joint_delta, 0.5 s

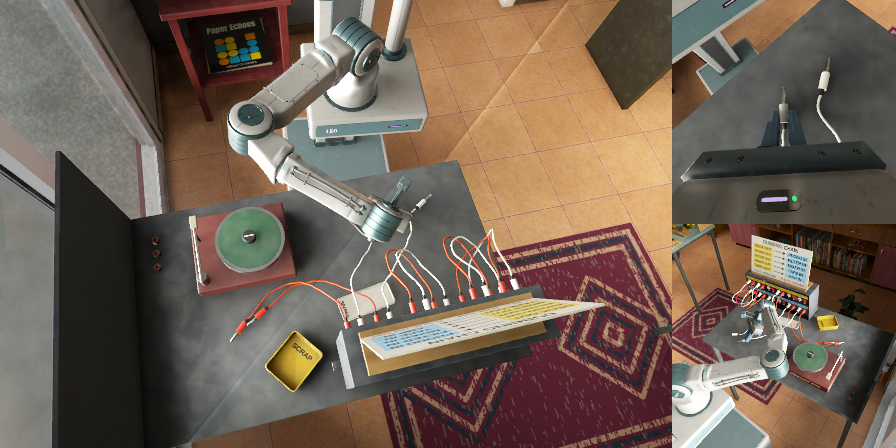R joints 52 83 87 106 -49 88 -95, 454 55 18, -48 32 -82, 55 83 0, 11. Torso joints 392. Camera 882 -194 1020, -37 9 -93, 12 99 5

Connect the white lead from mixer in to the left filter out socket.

R561462536482545463601489
